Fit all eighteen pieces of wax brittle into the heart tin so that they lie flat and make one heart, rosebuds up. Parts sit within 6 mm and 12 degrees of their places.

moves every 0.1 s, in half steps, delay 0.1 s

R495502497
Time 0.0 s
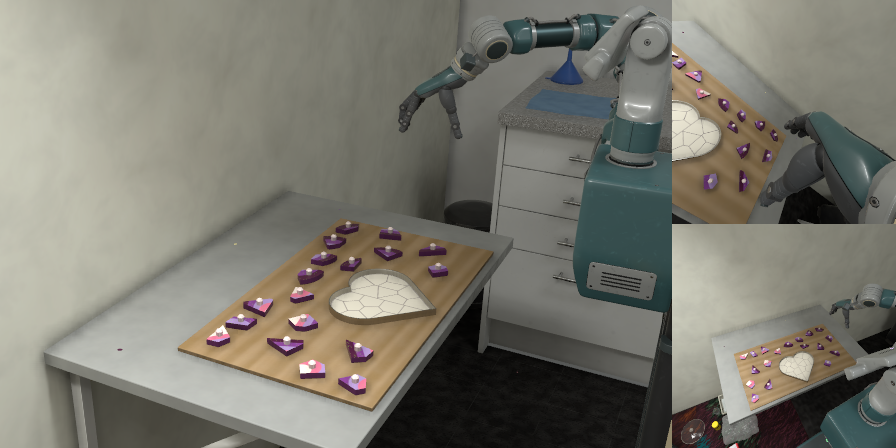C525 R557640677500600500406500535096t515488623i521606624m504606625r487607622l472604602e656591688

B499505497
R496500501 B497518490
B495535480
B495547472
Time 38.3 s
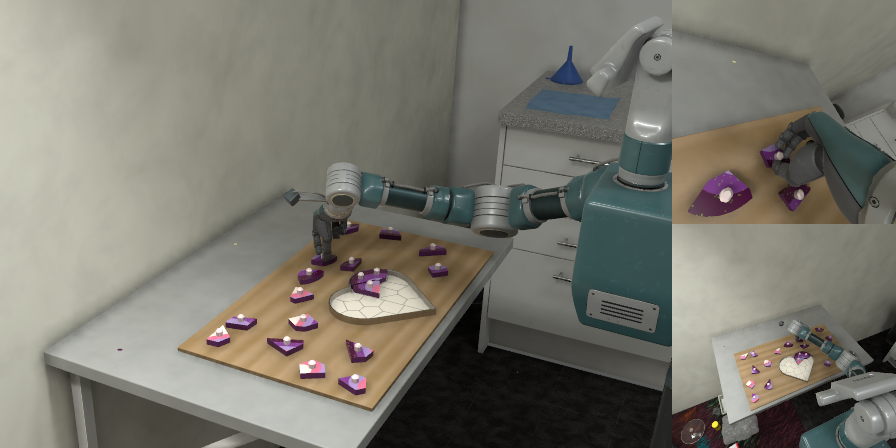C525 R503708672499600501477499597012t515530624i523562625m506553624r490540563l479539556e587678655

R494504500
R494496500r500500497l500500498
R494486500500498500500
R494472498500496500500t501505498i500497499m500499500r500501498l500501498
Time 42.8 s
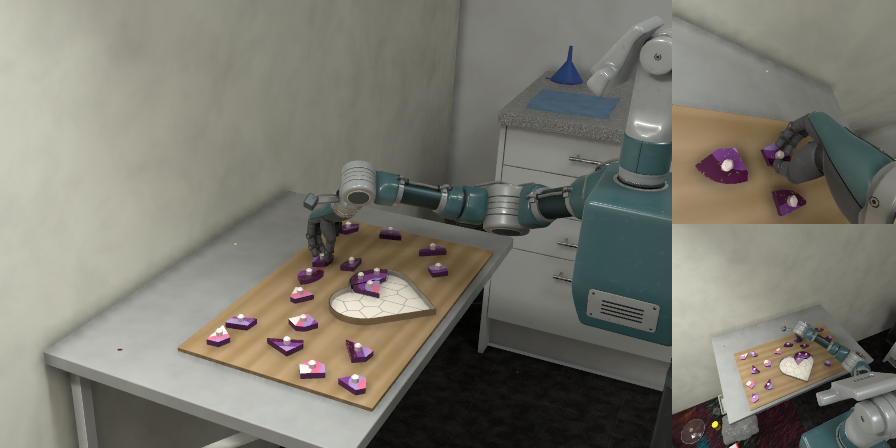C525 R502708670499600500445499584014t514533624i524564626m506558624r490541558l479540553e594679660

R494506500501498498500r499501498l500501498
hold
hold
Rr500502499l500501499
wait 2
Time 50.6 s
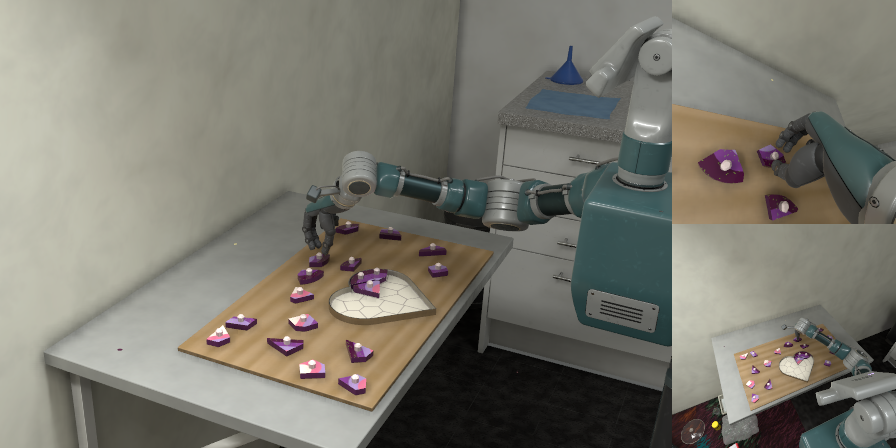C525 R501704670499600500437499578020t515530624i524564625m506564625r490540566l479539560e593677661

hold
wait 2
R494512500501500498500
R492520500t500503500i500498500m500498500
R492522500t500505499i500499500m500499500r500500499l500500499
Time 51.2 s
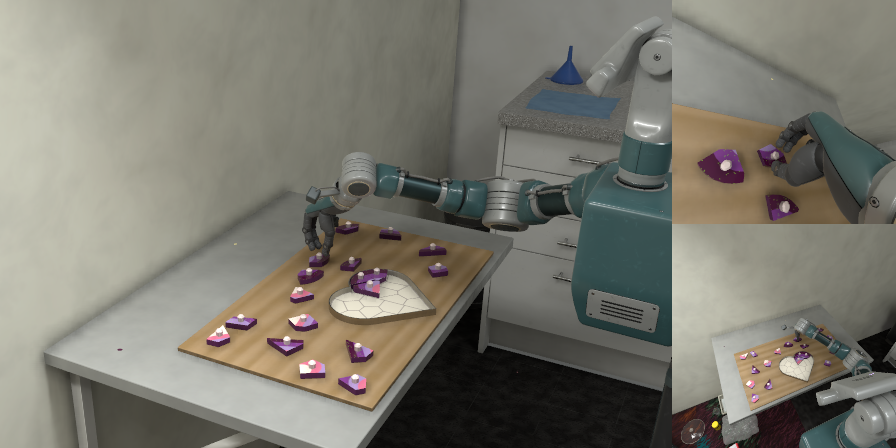C525 R501705670500600501437500578020t515529625i524564625m506564625r490540566l479539560e593677661

R494518500500502500500t500507498i500497499m500497499r500500497l500500497
Rt500501500i500499500m500499500r499500500l501500500
Rt500503499i500498499m500498499r500500499l501500500
Rt500504499r500501498l500500498
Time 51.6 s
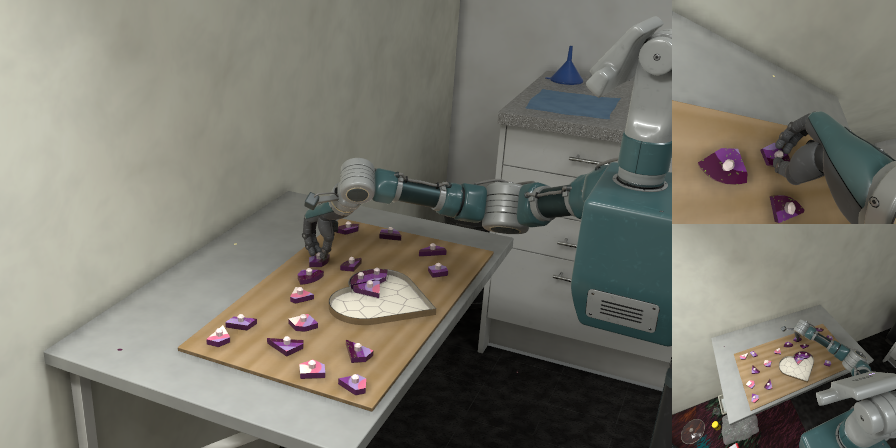C525 R501707670500600501438499579013t515534624i524562625m506562625r490540565l479539559e593678660

Rt500501501i500497501m500497501r500500501l500500501
Rt500500501i500501501m500500501r500500501l500500501
Rt500502500i500499500m500499500r500500499l500500499
Rt500503498r500500497l501500497
R494506500t500506498i500497499m500496499
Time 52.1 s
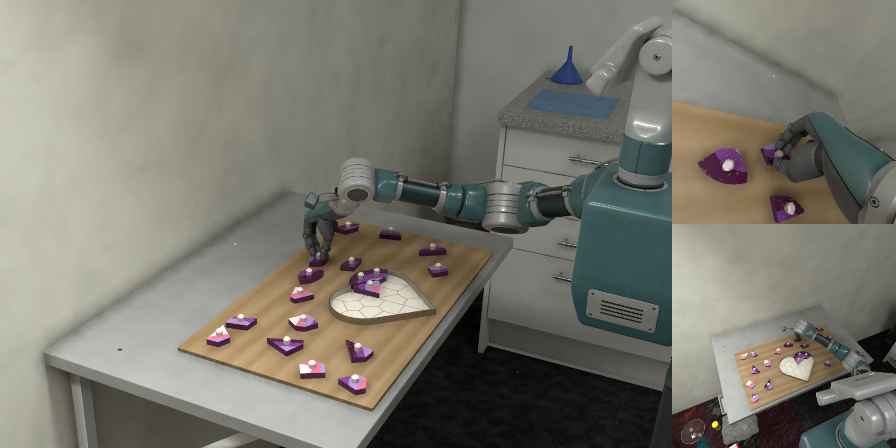C525 R501707670500600501438499579009t515536624i524560625m506560625r490540564l478539558e593678660

R494510500t500504499r500500497l501501498
Rr500500497l500500498
R496510501l500500498
Rr500501498l500501498
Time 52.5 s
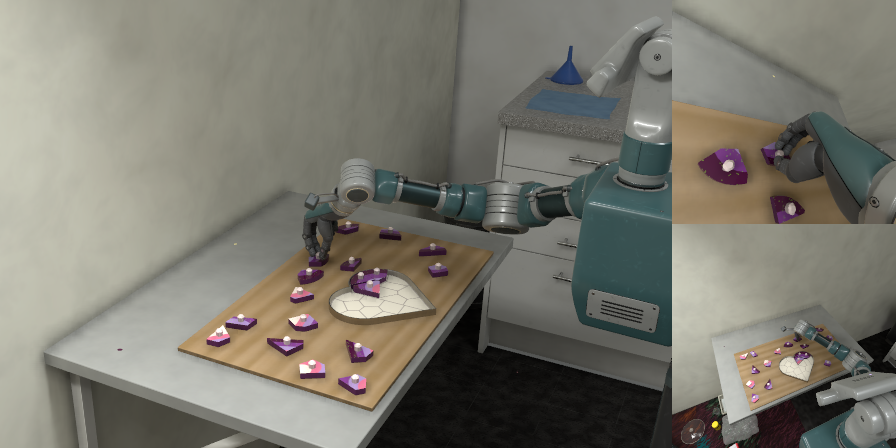C525 R500707670500600501438499579007t515538623i524559625m506559625r490540560l479540554e593678660

R496508501
R496506501
R496504501r500501499
hold
R494504500
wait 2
R494496500
R494488498500498500500
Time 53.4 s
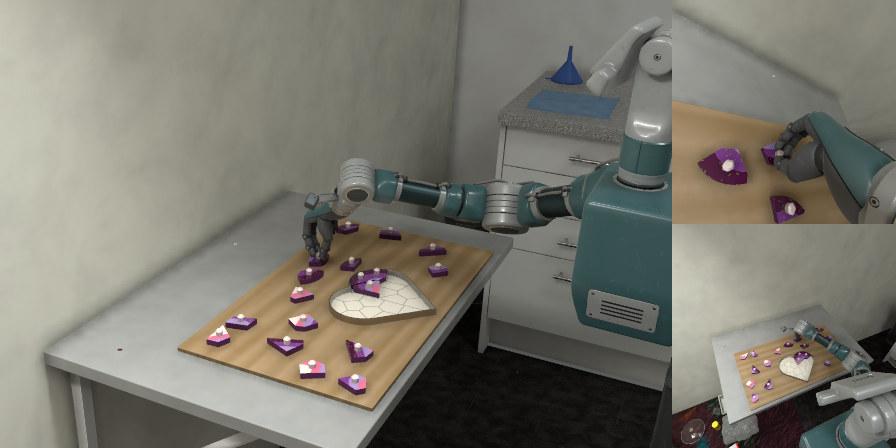C525 R500707670500600501438499579007t515537624i524559625m506559625r490542558l479541553e593678660

R495474497500496500500
R497466495500490500500
R499466489500476500500
R503476482500460500500
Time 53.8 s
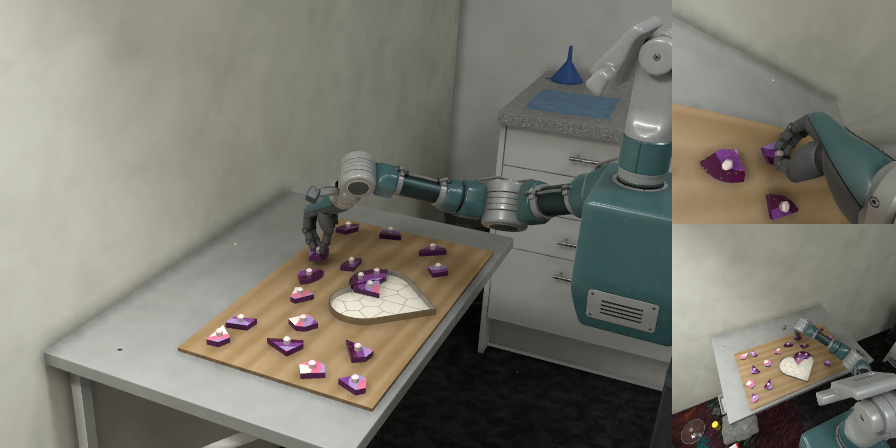C525 R501701669500600501434499575007t515537624i524559625m506559625r490542558l479541553e594676662

R507488473500442500500e559490541
R511496466500428500500
R512500462498422499500
R511502459498420499500
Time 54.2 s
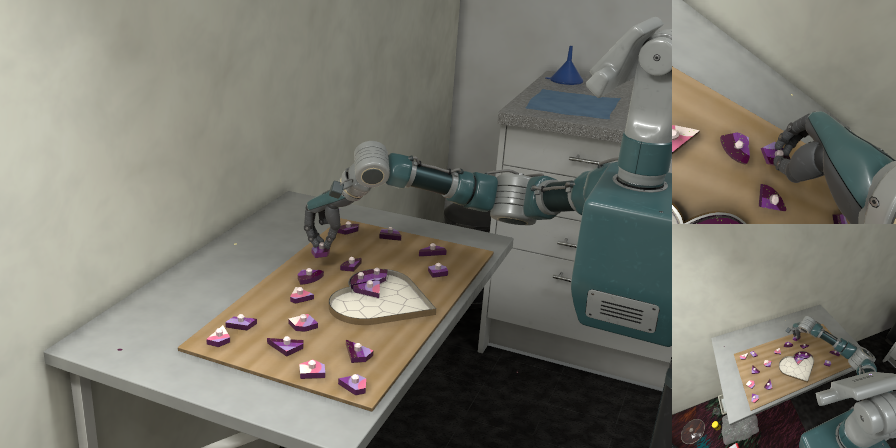C525 R503699663500600502409499541007t515537624i524559625m506559625r490542558l479541553e601675667

R511504459498420499500
R513504460500420500500
R512502462498420499500
R510502461498420499500
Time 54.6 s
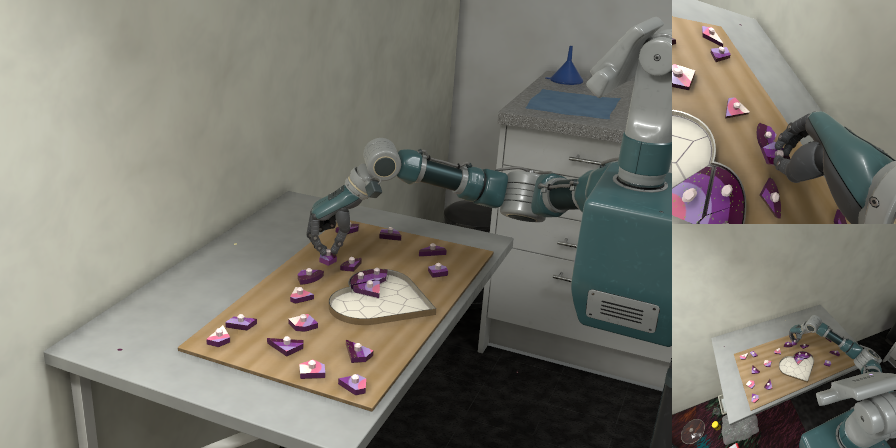C525 R507699655500600502401500486007t515537624i524559625m506559625r490542558l479541553e604674669

R510502461498420499500
R510504461500420500500
R510502463500420500500
R510502463500420500500t501504499i499498500
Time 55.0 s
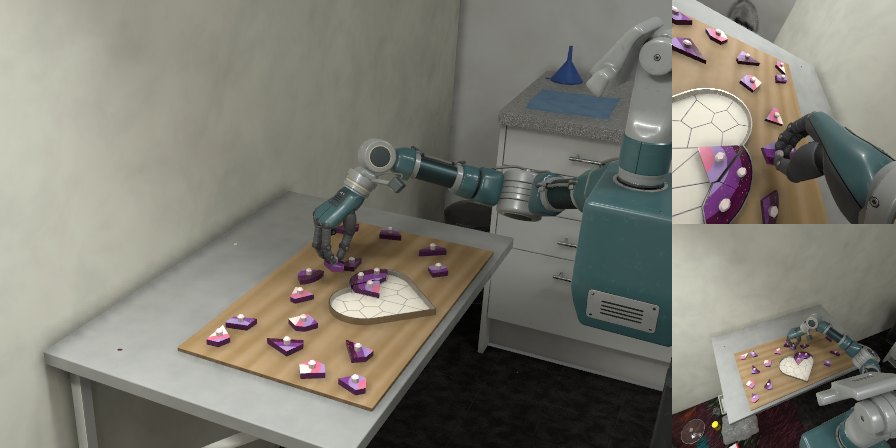C525 R510699647500600501424501435007t515537624i524559625m506559625r490542558l479541553e599673667

R510504461498420499500
R510504461498420499500
R510504461500422500500
R510504463500422500500t500503499
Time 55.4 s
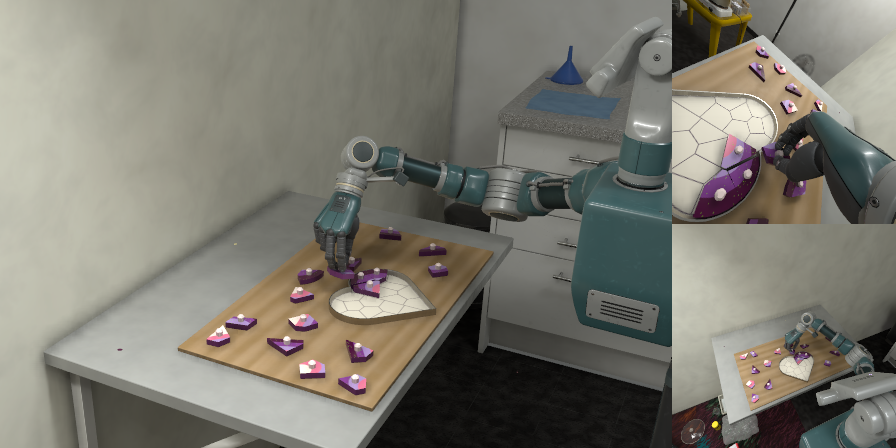C525 R514699639500600501470501405003t516540623i523558625m506557624r490542558l479541553e590671662

R507508467500430500500i500499500
R503510474500444500500t499497502i501500501m500500501r500499508l500498507
R500510485501468498500t499499502i501497501m500497501
Ri500496500l500499505
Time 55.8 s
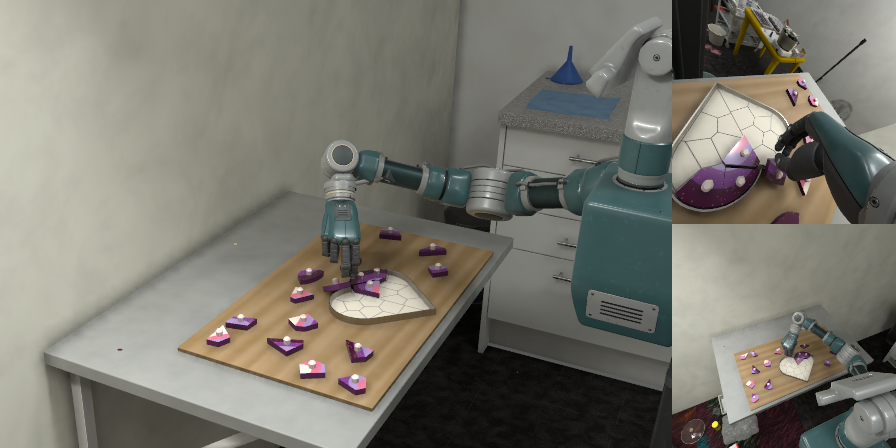C525 R516700632500600501514501401003t516540624i524557625m506557625r490541562l479539557e583669657

Rt499504500i500494499m500495500
R496504501500500500500t500502500i500497500m499500500
R494498500t500499500i500501500m500502500
R494490500t500495500i500505500m500506500
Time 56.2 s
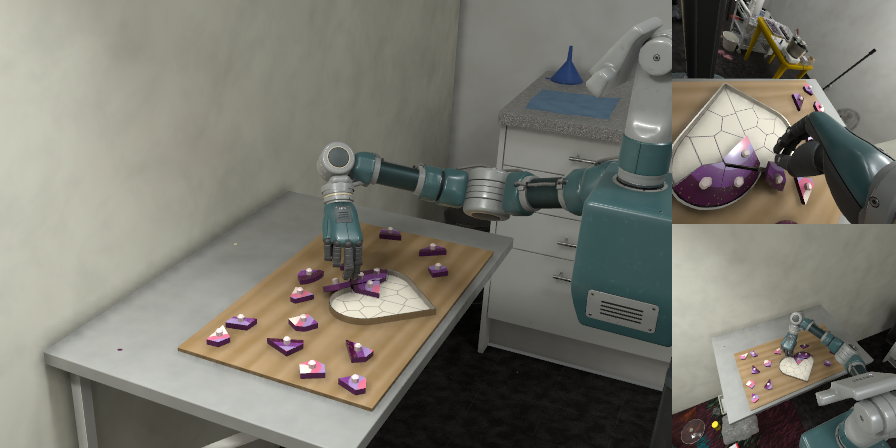C525 R517700632500600501517501401000t515541624i524552625m506553625r490541566l478539559e583669657

R491482502t500492500i500508500m500507500
R493478502t500492500i500507500m500506500e520486524
R493478502501504498500t500495500i500505500e522484527
R491482502499508498500e526486528
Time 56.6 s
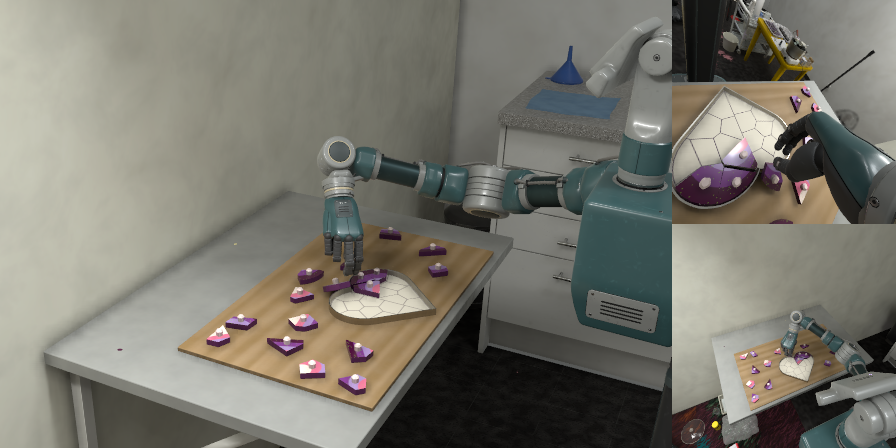C525 R517695632500600501516501401012t515533624i524560625m506561625r490541566l478539559e582666658

R489492503495520497500e531496529
R485498508491534495500
R484502514490552491500
R479504517487568486500
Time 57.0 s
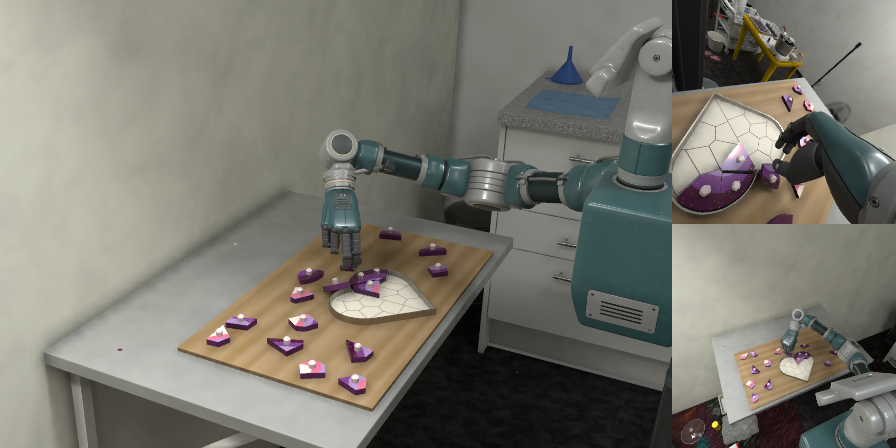C525 R516693633503600497499497400014t515532624i524562625m506561625r490541566l478539559e585666661

R478504519486578482500
R478504519489578480500
R478504519489578478500
R479504517490578475500
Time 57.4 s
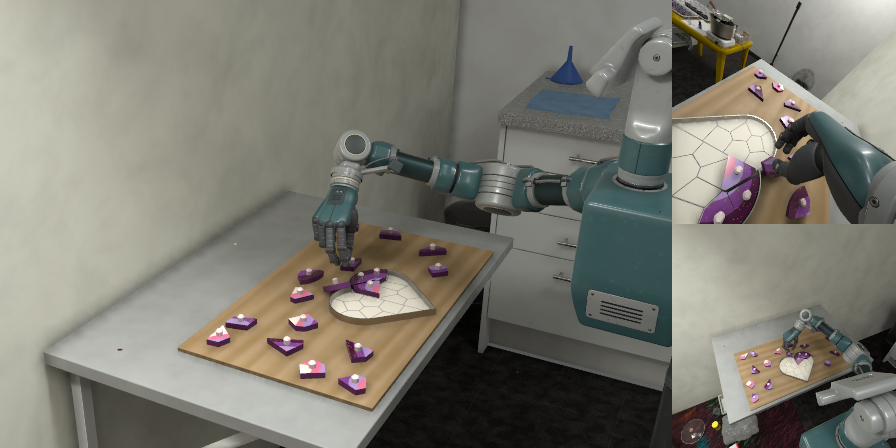C525 R514693636510599487454493412014t515532624i524562625m506561625r490541566l478539559e591669664

R479504517493578473500
R478504519496576470500
R478504519496576468500
R478504519497576464500
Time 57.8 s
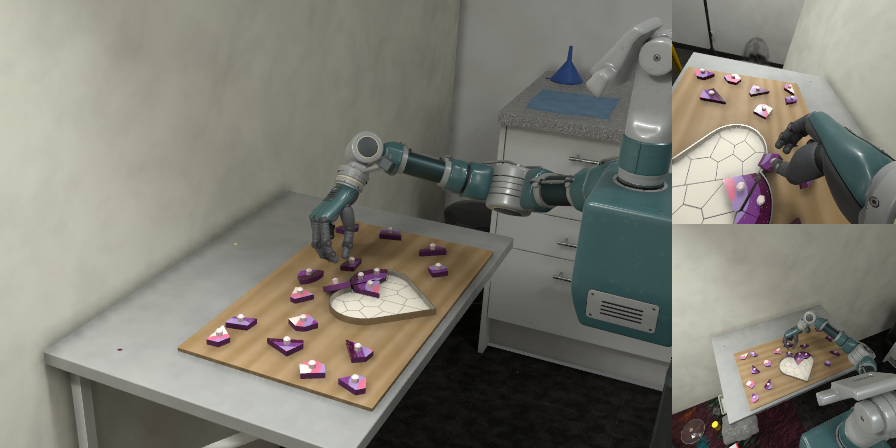C525 R511693639517595474414501449014t515532624i524562625m506561625r490541566l478539559e596670667

R479504515497568466500
R482504514498556470500
R485510508500540477500
R488516505502524486500
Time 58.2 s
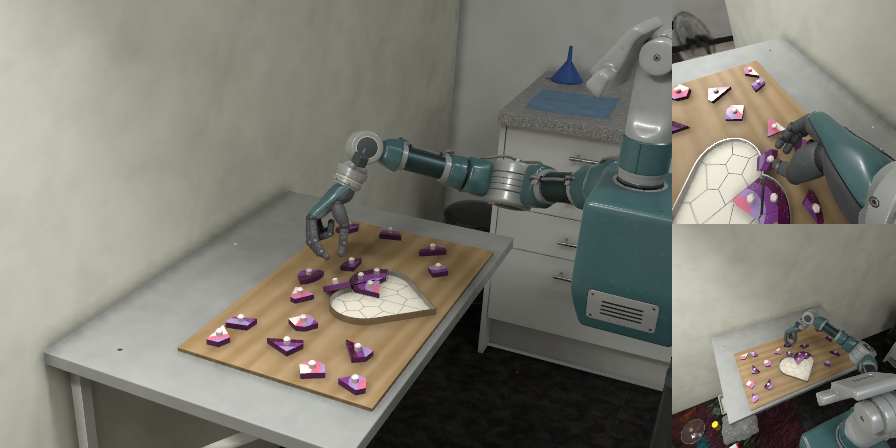C525 R508693641523590463403522494014t515532624i524562625m506561625r490541566l478539559e596667667

R493524502502512494500
R496530499
R499530496
R500528492
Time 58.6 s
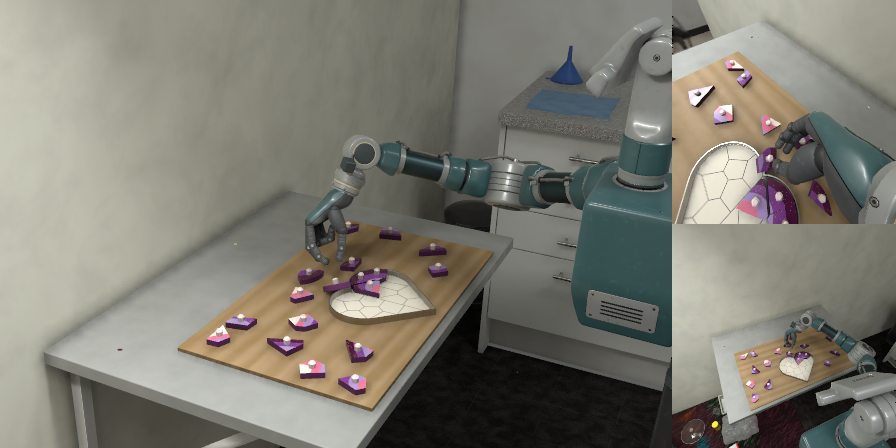C525 R508698641524589460404528505014t515532624i524562625m506561625r490541566l478539559e596669667

R500524492499500498500
R500520494
R497514495
R496510499
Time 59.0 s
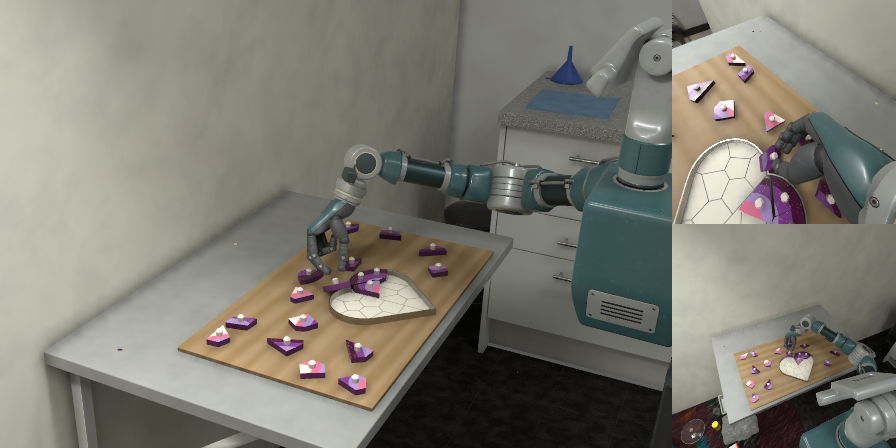C525 R509702640525588460404529505014t515532624i524562625m506561625r490541566l478539559e597670666

R494506500
hold
hold
hold
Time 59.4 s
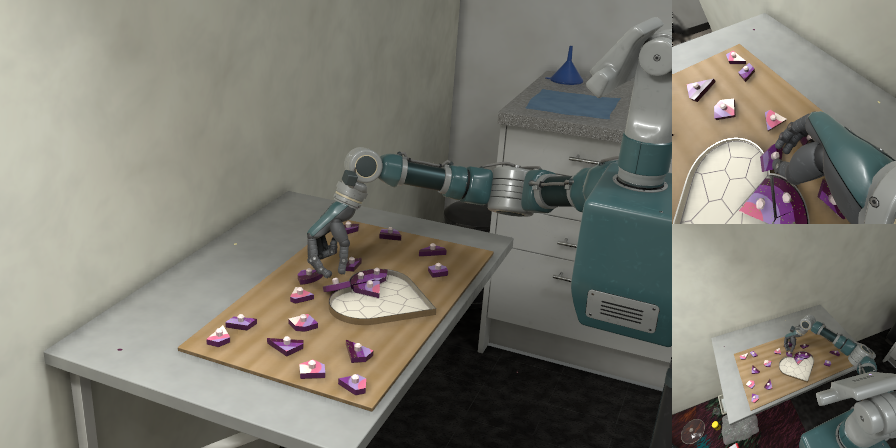C525 R509703640524588460404529505014t515532624i524562625m506561625r490541566l478539559e597671666

R497510497499500502500
R500518494501502504500
R500522492
R499518496t500503500i500498500m500498500
R497514497t500504500i500496500m500495500
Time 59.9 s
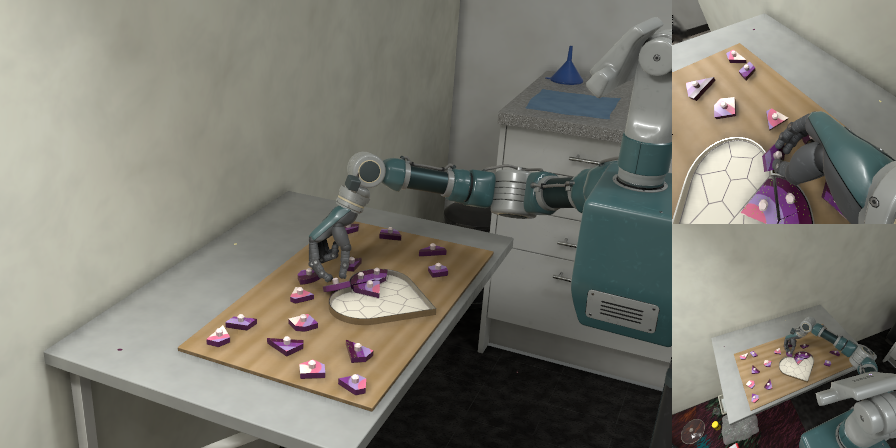C525 R509705638522589460404527506014t515532624i524562625m506561625r490541566l478539559e599673666

R496510499t500505500i500495500
Rt500505500i500495500m500495500
Rt499500500i500495500m500501500
Rt500504498i499499499m500498499r500500499
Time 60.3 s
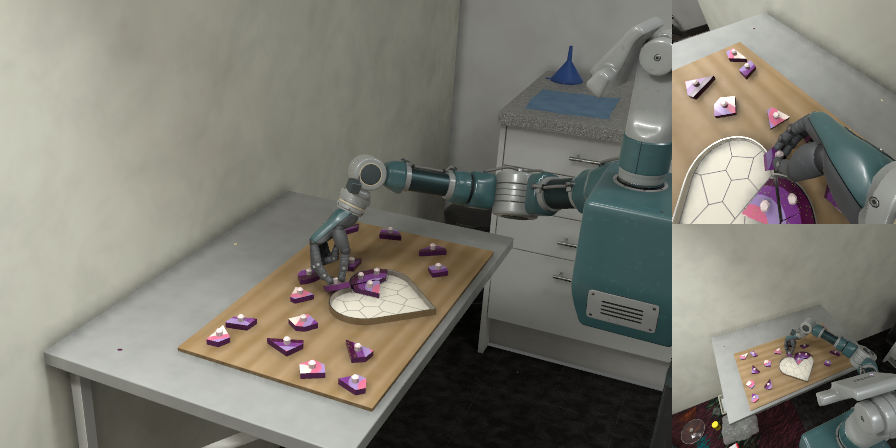C525 R510706638522589460404526506007t515536625i524558626m506557626r490541566l478539559e599673667

Rt501509497i499498498m500496498r500500497l500500498
R496510499t501510497i499498498l501500497
Ri499497499r500500497
Rr500500497l501501497
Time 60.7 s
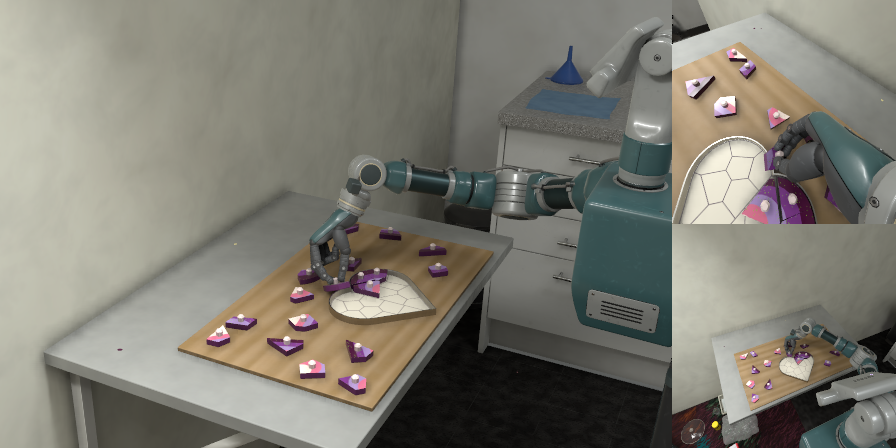C525 R510706638522589460404527506006t515537624i524558625m506557625r490541563l479539557e599673666

R494508498t500508498i499496499
R494506500r500500497l500500498
R496504501r500500497l500500498
R496498501
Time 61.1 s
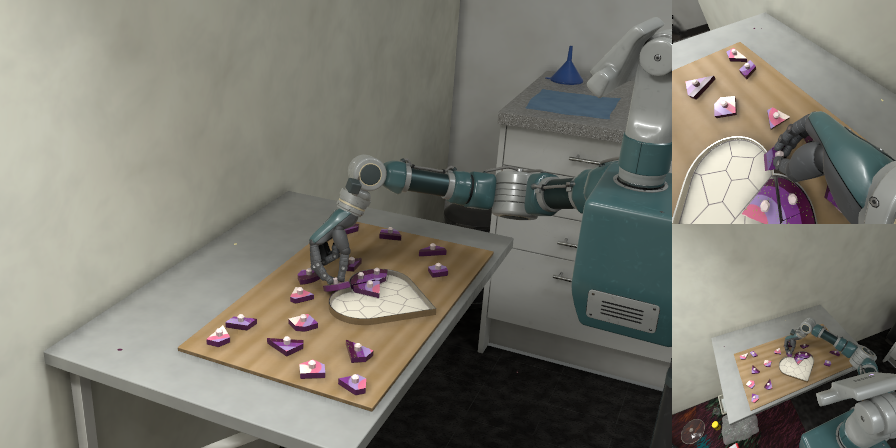C525 R509706638522589460404527506006t515536624i523557625m506557625r490541560l479540555e599673666

R496490499r499501497l500501498
R494478500
R494468500
R496464501t501508497r500501499l500501499
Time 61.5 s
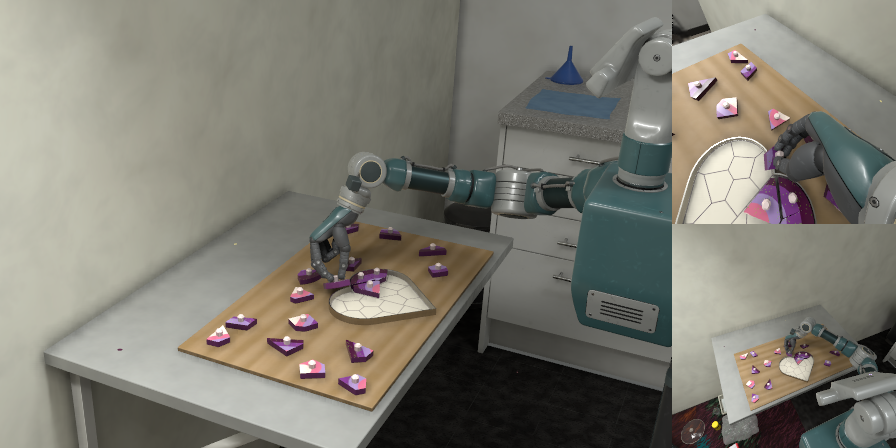C525 R510703638522589460404527506006t515537624i524557625m506557625r490541557l478541552e598671667

R496468501
R496480501501496502500
R499492498502492507500
R505498491508482515500
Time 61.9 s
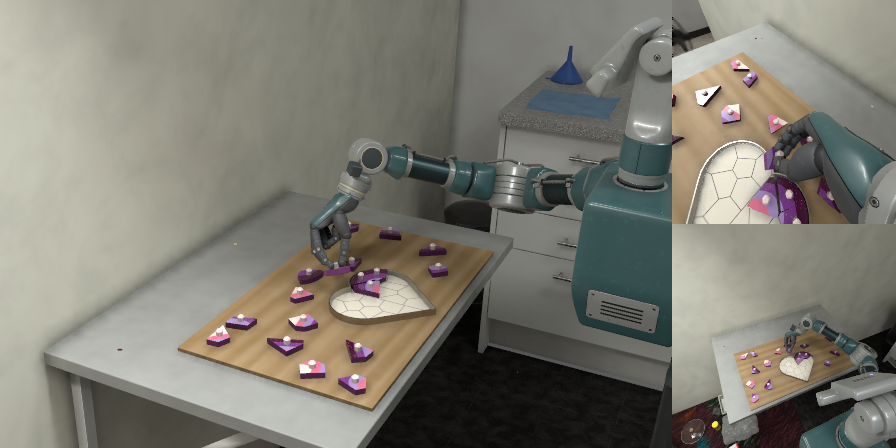C525 R510697638522589461403526505006t515537624i524557625m506557625r490542557l478542551e598669668

R512500485517468523500
R519500476527452532500
R524504471533442538500e561500527
R524516471533444532500e559496526
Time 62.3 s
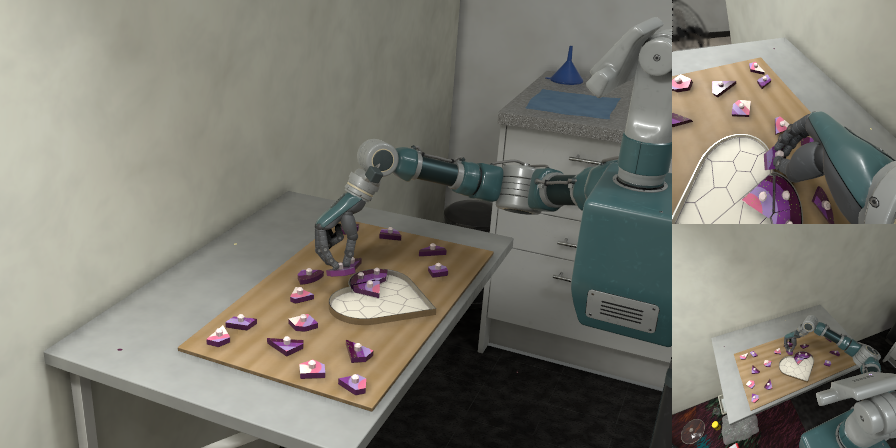C525 R513696635515596475402512487006t515537624i524557625m506557625r490542557l478542551e602671669

R521530477529452524500e549500519
R510536484521466514500
R503536490512480508500
R499522498
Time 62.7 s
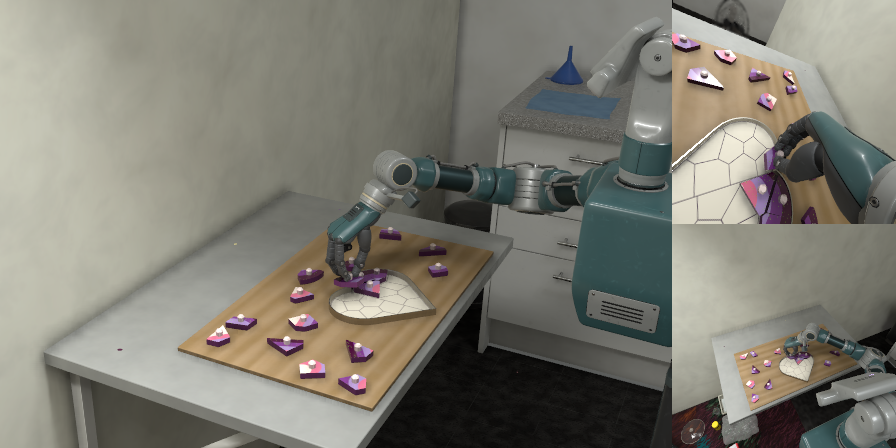C525 R517702631501600500411501454006t515537624i524557625m506557625r490542557l478542551e608673671

R498512499
R496504501500500500500
hold
hold
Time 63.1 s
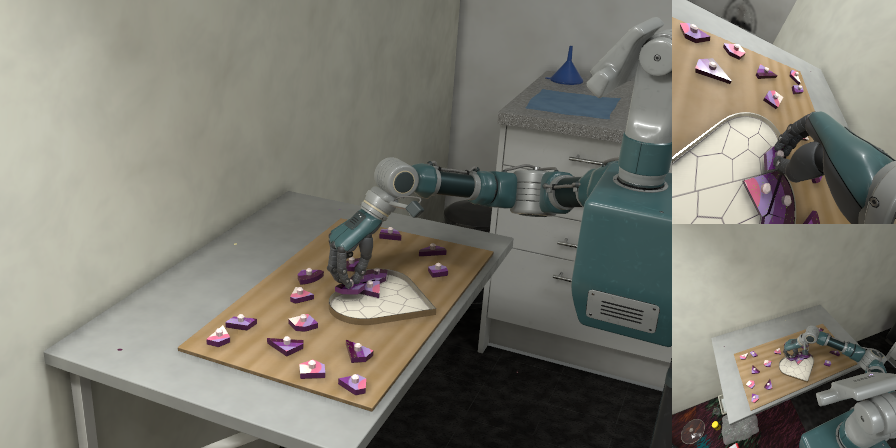C525 R517703631500600501412500452006t515537624i524557625m506557625r490542557l478542551e609673671

R496504501500496500500
R495506503499490498500
R495508503497488497500
R493510502
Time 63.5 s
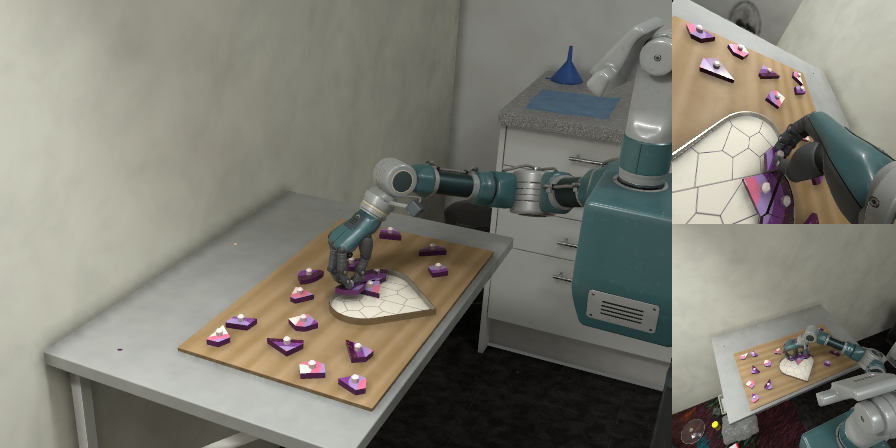C525 R518704631501600500415501447006t515537624i524557625m506557625r490542557l478542551e608673671

R496514501
R498514501
R497514503
R495514503
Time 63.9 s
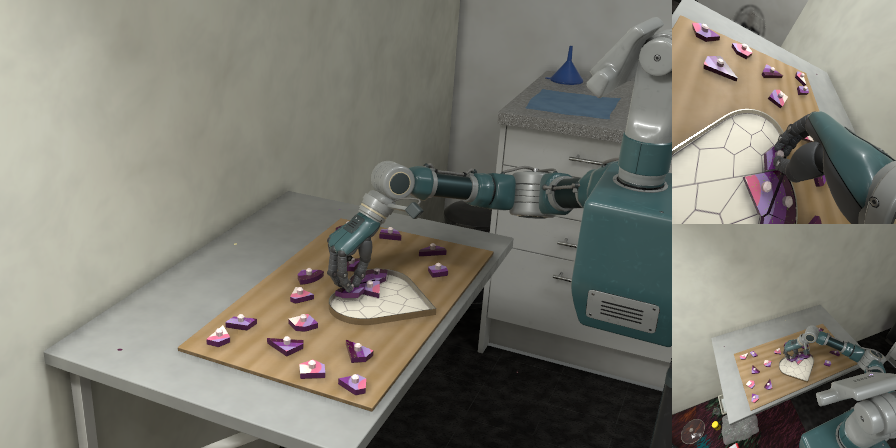C525 R518706631501600500416501447006t515537624i524557625m506557625r490542557l478542551e609674671

R495512503500502500500
hold
hold
hold
R496506501t500504499i500498499m500498499
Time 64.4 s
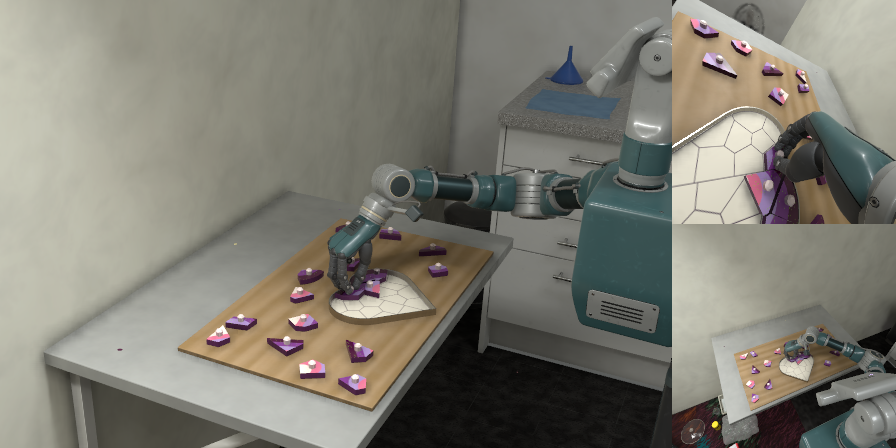C525 R518707632501600499415500447007t515536624i524558625m506557625r490542557l478542551e609674671

R496508501t499500500i500499500m500499500
Rt500499500i500501500m500501500
Rt500498500i500502500m500502500
R496506501t500498500i500503500m500503500
R496502501t500497500i500503500m500503500
R494496500t500494500i500505500m500506500r500498502l500499501
R496486501t500494500r500498506l501497503
